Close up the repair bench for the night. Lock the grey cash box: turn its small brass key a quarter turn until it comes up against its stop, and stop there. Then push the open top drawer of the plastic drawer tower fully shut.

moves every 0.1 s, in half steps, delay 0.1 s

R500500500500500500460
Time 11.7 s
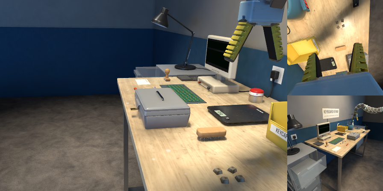C519 R566525390500600500402500482092e521468357

R498506510499500499460
R494516528497502494460
R489528552495506489460e476518548
R486538572492508486460
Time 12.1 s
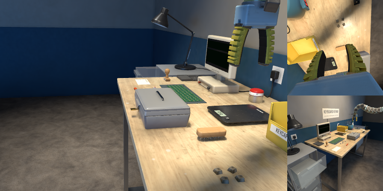C519 R565528396504600498401503485042e519470363

R478544590492508480470
R471548597492510474500
R459544595495510472500e431536581
R453532581496510473500e414546578
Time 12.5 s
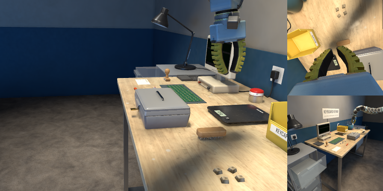C519 R560537414517598491402517490014e512473375

R448530573496508476500e412544570
R449522563498506477500e410544565
R445516553498506477500e404542556
R441514546498506477500e407536548
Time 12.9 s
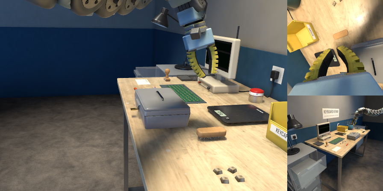C519 R549542429533593488406533495014e494483392

R430514551499506476500e392540549
R417512555499504470500e373544550
R403514557501502466500e359548541
R397512557502498462500
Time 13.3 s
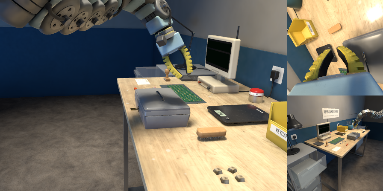C519 R533545441551585485414551499014e470491402

R390512553505494459500
R389512549506490458500
R387512544508486459500
R387512539508482459500
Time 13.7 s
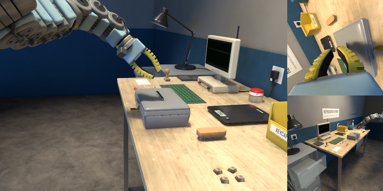C519 R505548453577564494436577497014e430506406

R390512536508478459500
R399514531509478463500
R417512527509480469500
R439508520506482477500e454536472
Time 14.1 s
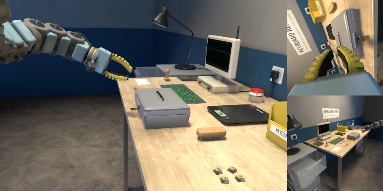C519 R483551460591540511460592494014e409520398

R463504511503488486500
hold
R497502500
hold
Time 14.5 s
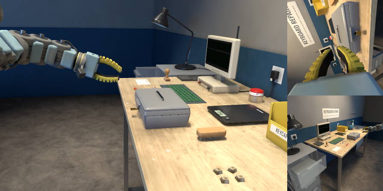C519 R478551462593534516467594494014e405522396

hold
hold
hold
R500508500
R500520500e501518501
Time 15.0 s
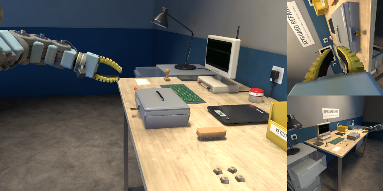C519 R478552462593534516466594494014e406522396

R500534500e500534500
R501544499e500544500
R500550500e501550499
R500552500e503550500
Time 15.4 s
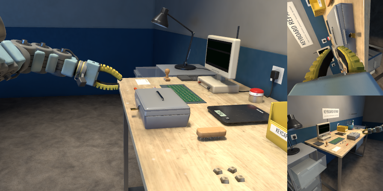C519 R478562462593534516466594494014e406532396

R500548500e501546499
R500536500e500538500
R500536500e499536501
R500540500e500540500
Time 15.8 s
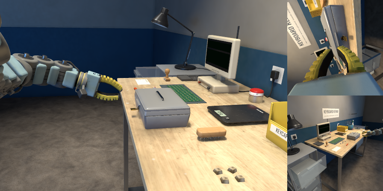C519 R478571462593534516466594494014e406541396

R500540500e499542501
R500542500e500542500
R500544500e500544500
R500538500e499542499
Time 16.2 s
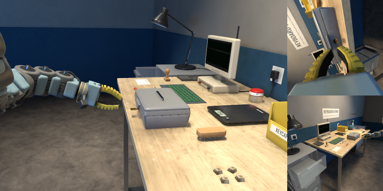C519 R478581462593534516466594494014e406551396

R500524500e496532499
R500512500
hold
R501500501501500499500
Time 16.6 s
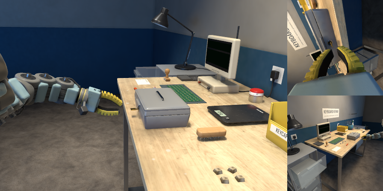C519 R478584462593534516466594494014e405555396

hold
hold
R524504496
R547508491
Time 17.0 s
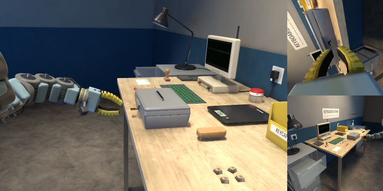C519 R479584462593534516467594494014e405555396

R551506495
R538504502
R530502505
R524502502
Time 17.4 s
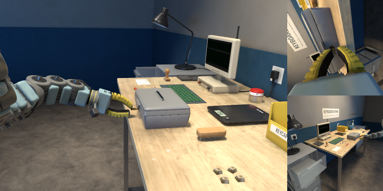C519 R489586461593534516467594494014e412557397

R514502503
R507502502
hold
R500502500
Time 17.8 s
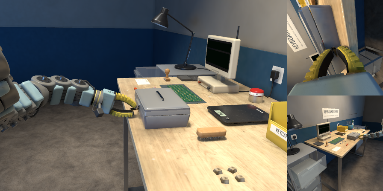C519 R492586461593534516467594494014e414557397

R499502501499500501486
hold
R500500500
hold
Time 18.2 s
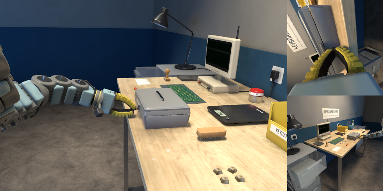C519 R491586462593534516466594494001e414557397

R501500499497498500500
R501500499477492497500
R501500499453484492500
R501500499432474487500
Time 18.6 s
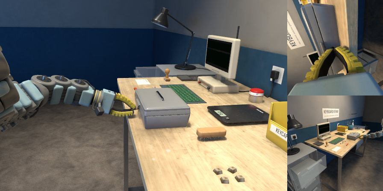C519 R491586462593534516470592475001e414557397

R501500499417468486500
R501502499407466484500
R503502500404464484500
R501502499410466487500
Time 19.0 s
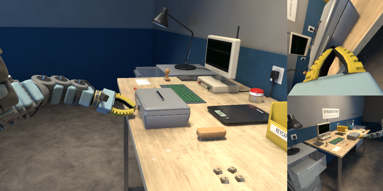C519 R491586462593534516494556418001e414555397

R501502499418470487500
R501502499432476487500e499506501
R501502499446480490500
R500502500459486495500
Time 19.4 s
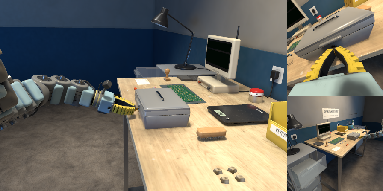C519 R491586462593534516513512402000e414555397

R501502499472490497500
R501502499484494498500
hold
hold
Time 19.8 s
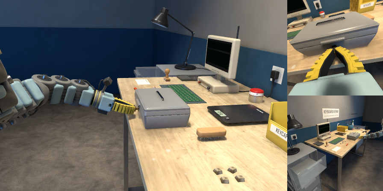C519 R491586462593534516519494402001e414555397

R499500499500500500500
hold
hold
R501502499
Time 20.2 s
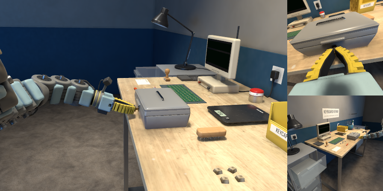C519 R491586462593534516519494402001e414555397

R499500499500500500500
R499500499
hold
hold
R499500499499500501518
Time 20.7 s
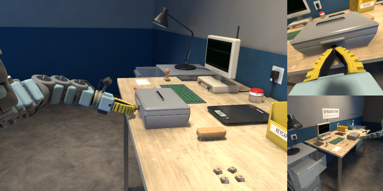C519 R491586462593534516519495402001e414555397

hold
R500500500499500499500
hold
hold
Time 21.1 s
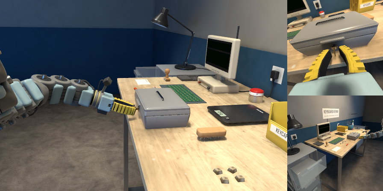C519 R491586462593534516519494402025e414555397

R489496491499500501500
R476486481500498503500
R471480473500498508500
R479480464500498514500
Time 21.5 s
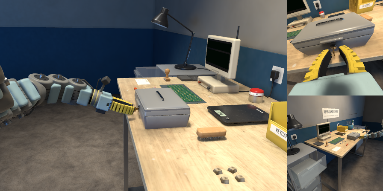C519 R488584459592536517520495402025e408553394

R491476459501500518500
R491480456500500520500
R492478457500500520500
R499474459502500523500
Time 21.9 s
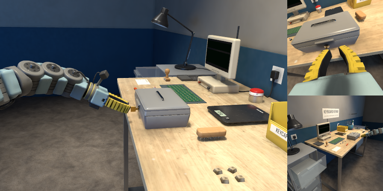C519 R485579449585549518522498402025e399544389

R502472462501500524500
R502472462501498524500
R505470462502498528500
R509464458501500538500
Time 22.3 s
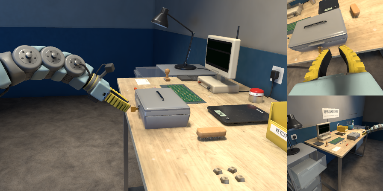C519 R486573439573565520523504403025e398537387

R512460461501498544500e542448532
R509462475501496541500e554460539
R506470489501498535500e561478541
R504480501500498523500e547488532
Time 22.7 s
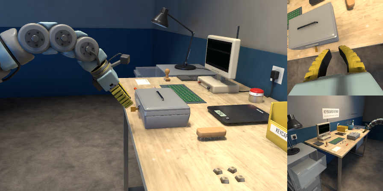C519 R488566431550584523523513404025e408527393

R504492501498500510500
R500496500
hold
hold
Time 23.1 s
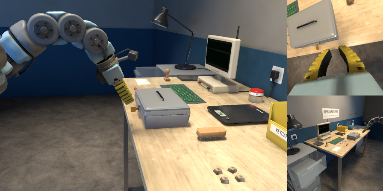C519 R489564432544587523522514404025e411527395

B502500500
B505500500
B510500500
B515500500
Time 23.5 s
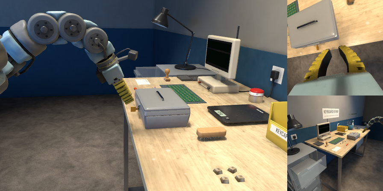C519 R489564432544587523522514404025e411527396

B520500500
B525500499
B529500499
B533500500
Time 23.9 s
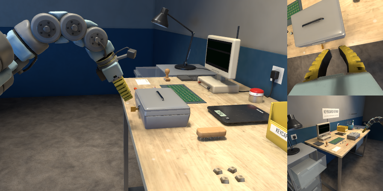C519 R487564441544587523522514404025e409527405

B537500500
B542500500
B546500499
B549500499
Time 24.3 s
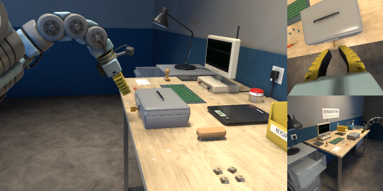C519 R484564460544587523522514404025e406527426

B552500500
B555500500
B559501499
B562501499
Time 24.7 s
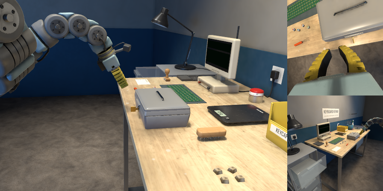C519 R480564483544587523522514403025e401527451

B564500500
B566500500
B567500499
B569500499
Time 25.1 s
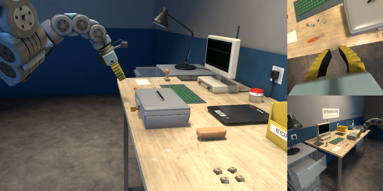C519 R475564512544587523522514403025e396527480

B571501499
B572501499
B572500499
B573500500
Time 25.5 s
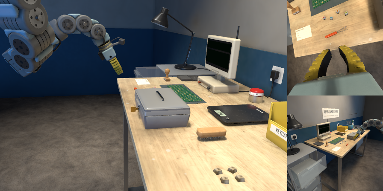C519 R470564543544587522521514403025e391527511

B573501500
B572501499
B572500499
B571501499
